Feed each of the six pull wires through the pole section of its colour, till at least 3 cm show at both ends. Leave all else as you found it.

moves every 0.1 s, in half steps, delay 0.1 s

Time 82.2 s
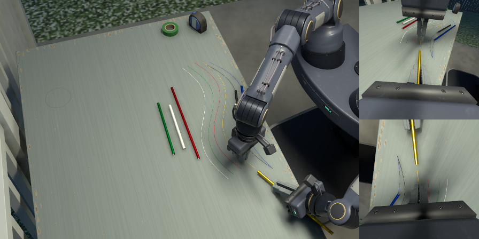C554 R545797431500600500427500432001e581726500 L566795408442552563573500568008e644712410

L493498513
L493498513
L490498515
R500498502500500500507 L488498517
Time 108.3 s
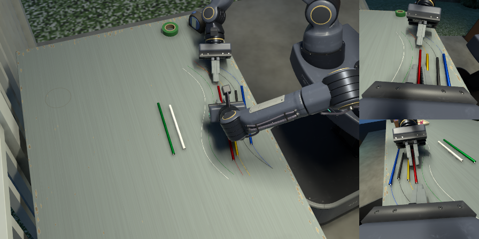C554 R528797509502554416400500497000e565710599 L531797488491555583599500511011e603722437

hold
L500476498
R500500500500500500518 L501452490500498500497
R500486498 L502446464500488502500
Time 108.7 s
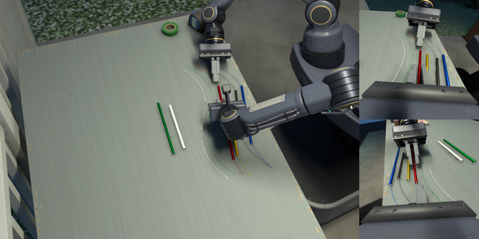C554 R528797509503554416400500497000e565710599 L531794488491555583599500511012e603722437

R497472492502500500500 L505464431500476500500
R491474471504496502500 L504478405498468500500
R483486454504494502500 L504484393498464500500
R480498444504492500500 L504488393500462500497
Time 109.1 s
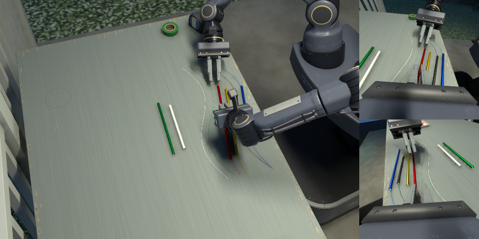C554 R526793505504555417400500495018e566708596 L531787473476556580596500529007e611715433

R478500444502494500500 L504490391500462498500
R483502454502494502500 L504490391498462498500
R488504467502496502500 L506488391498462500500
R494504483 L506488391498462500500
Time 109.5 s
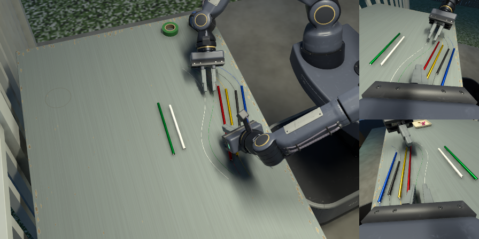C554 R521794495508557418400500490018e560711588 L531785450456556570584500554000e621710426

L506488387498462500500
L505490395498464500500
L505490399498466500500
L505492419500472498500
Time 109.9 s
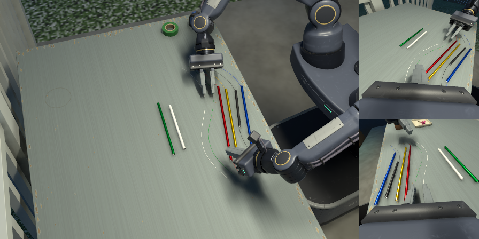C554 R521794493508557418400500490018e558712586 L532783428439557555567500574000e628708422

L504492443500480500500
L503496472
hold
hold
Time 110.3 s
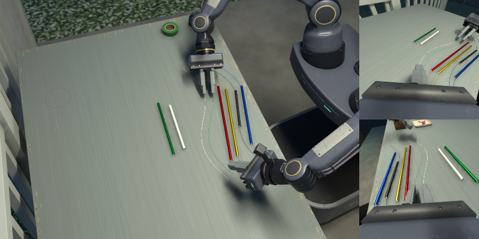C554 R521794493508557418400500490018e558712586 L533782417433557548558500581000e631707421

hold
R502498500
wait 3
R502506502 L500498502
R504514500
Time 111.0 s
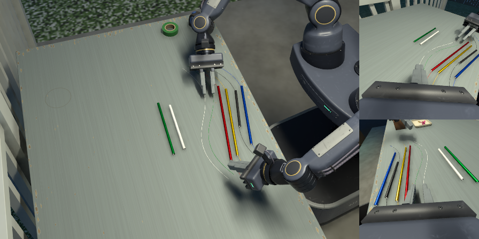C554 R521794493508557418400500490018e558711586 L533782417433557548558500581000e631707421

R504516500
R504512500 L502500502
R503506494
R504502483
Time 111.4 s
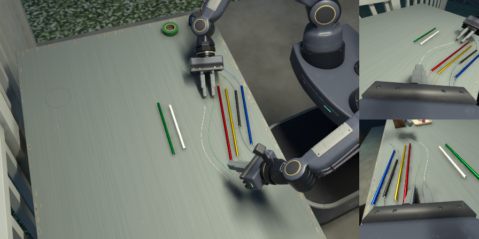C554 R521797493508557418400500490018e557713587 L533782418433557548558500581000e631707421

R504502467 L502498500
R505502453500502500500
R506502443500504500500
R507502439500506500500
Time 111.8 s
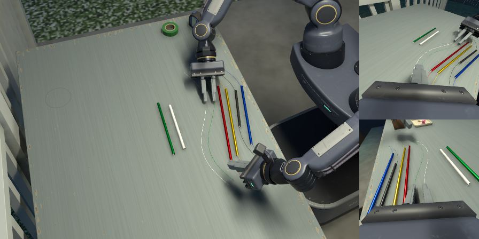C554 R522797486507557418400500491018e555714583 L533782418433557548558500581000e631707421

R509502437502506500500
R509502437
R509502435500504500500
R507502437500506500500
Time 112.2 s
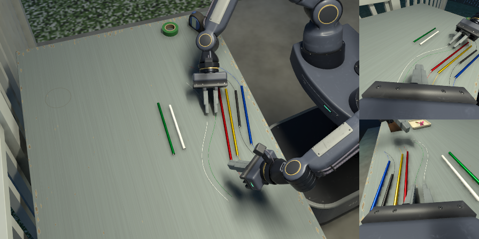C554 R522797474505558418400500494018e553715575 L533782417433557548558500581000e631707421

R509502435500506500500
R509502437
R510502443500504500500
R509500451500504500500
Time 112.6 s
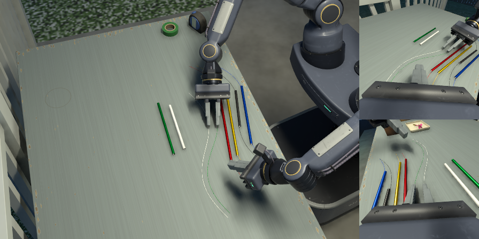C554 R524797461502557418400500498018e551716567 L533782417433557548558500581000e631707421

R505488471
R501476488
R486466502500496500500
R466468504500490500500
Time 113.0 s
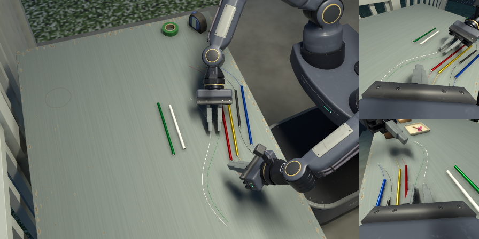C554 R524794456501557418400500499018e552715561 L533782417433557548558500581000e631707421

R436482503500484500500
R414498505500478500500e469554471
R406506508500476500500
R406508508498476500500
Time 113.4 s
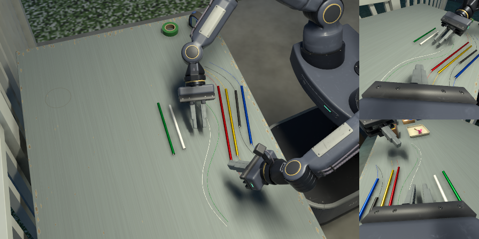C554 R510792457512558419401500486018e550719557 L533782417433557548558500581000e631707421

R424506506498480502500
R446504506500486502500
R472498503
hold
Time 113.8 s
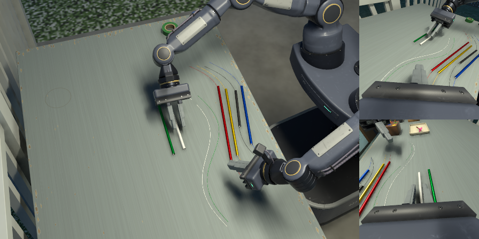C554 R495793458522558421404500473018e544734549 L533782417433557548558500581000e631707421

hold
hold
R502506500498488500500
R502514498498480500500
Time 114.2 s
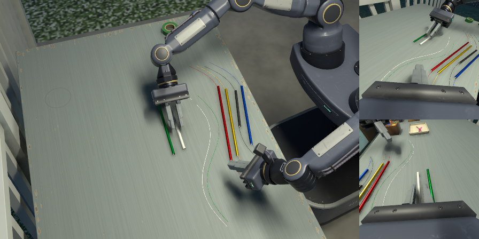C554 R495793458522557421404500473018e544736548 L533782417433557548558500581000e631707421

R502522498500484500500
R502518500
R502510502
hold
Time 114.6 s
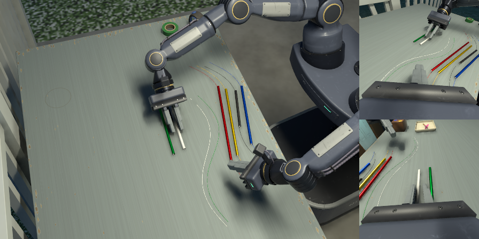C554 R495797457530557424407500464018e542744543 L533782417433557548558500581000e631707421

R502500502
R502500502500500500497
hold
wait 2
R502500502500500500497
